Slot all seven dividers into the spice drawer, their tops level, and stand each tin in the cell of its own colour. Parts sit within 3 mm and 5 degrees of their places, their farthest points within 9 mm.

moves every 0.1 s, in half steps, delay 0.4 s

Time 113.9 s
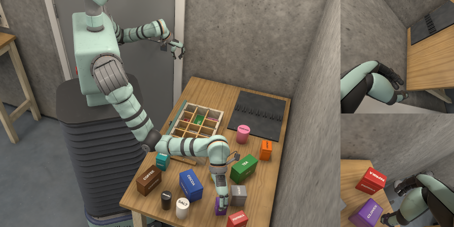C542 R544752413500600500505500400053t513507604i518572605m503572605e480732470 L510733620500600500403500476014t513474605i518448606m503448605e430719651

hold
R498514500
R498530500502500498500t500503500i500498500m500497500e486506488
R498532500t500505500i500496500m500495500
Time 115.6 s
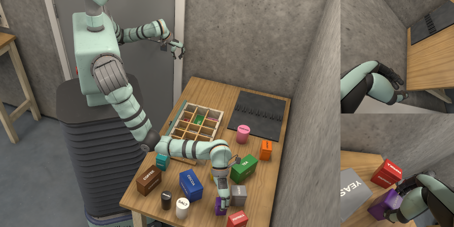C542 R548764419500600500506500400036t513515605i517563605m503563606e478733470 L510733620500600500403500477014t513474605i518448606m503448605e430719651

Rt501513498i500491499m500494499
hold
hold
R498474500
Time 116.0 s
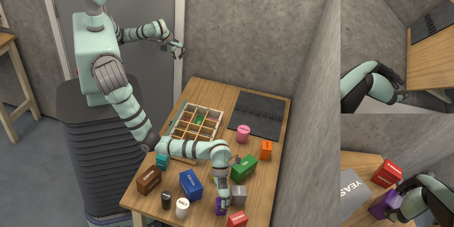C542 R548764419500600500506500400034t513517604i518563605m503564605e478733470 L510733620500600500403500477014t513474605i518448606m503448605e430719651

R498450500
R498430500
R497416505
R487416522e522492525
R479428546500496500500e510500537
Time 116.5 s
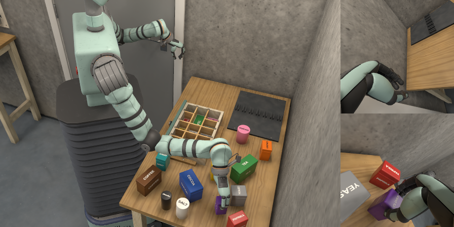C542 R548761419500600500506500400034t513517605i518562605m503563605e478733470 L510733620500600500403500477014t513474605i518448606m503448605e430719651

R469454572500476500500e479516546
R462478591500454500500e444528543
R459492598500430502500e419534525
R458496594500410502500e403534489
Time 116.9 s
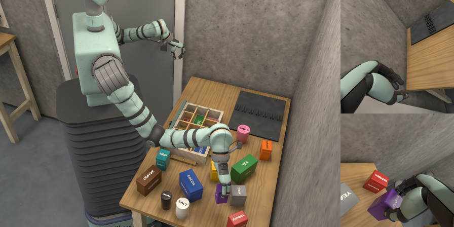C542 R546744422500600500506500400034t513517605i518562606m503563605e483731474 L511733620500600500403500477014t513474605i518448606m503448605e430719651

R460498591500400500500e394526434
R462500591502396500500e397508383
R460502591502396502500e415492382
R458504592503396504500e435484411
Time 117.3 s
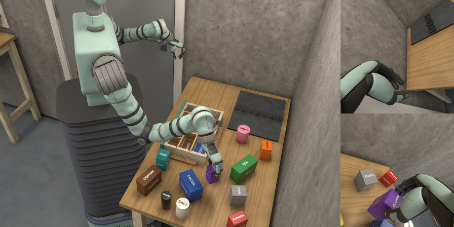C542 R538739442500600500547500411034t513517605i518562606m503563605e472737482 L510733620500600500403500477014t513474605i518448606m503448605e430719651

R460502593505396503500e455480434
R460498595504396501500e473478446
R460498593502396502500e493480453
R460500593502396502500e512482460
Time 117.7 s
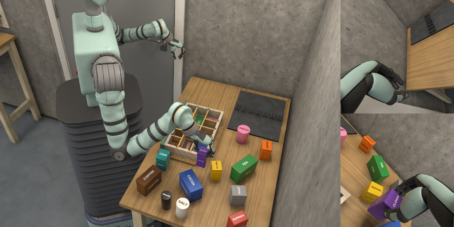C542 R530739462501600498595499470034t513517605i518562606m503563605e450739462 L510733620500600500403500477014t513474605i518448606m503448605e430719651

R460500593504398501500e532484469
R458500594502404502500e546488481
R456498596502426502500e547496501
R458498596503452504500e540504520
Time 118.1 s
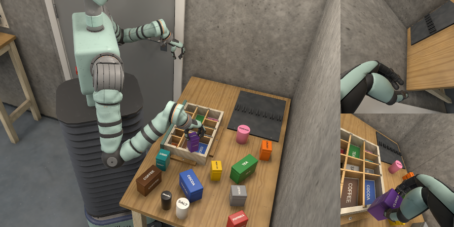C542 R522740483501600498588500547034t513517605i518562606m503563605e444735450 L510733620500600500403500477014t513474605i518448606m503448605e430719651

R466498578502474502500e525510529
R474498557e510510527
R485496531e504506515
hold
